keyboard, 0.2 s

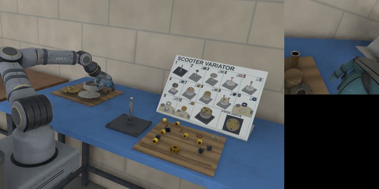R -160 397 1216, -6 92 39, 98 -2 18, 33, tips 13 8 105, 13 71 106, 5 37 62. Base. Camera 456, 3 32 95, 100 -9 0

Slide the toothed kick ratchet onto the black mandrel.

> a2 f5 w9 e1
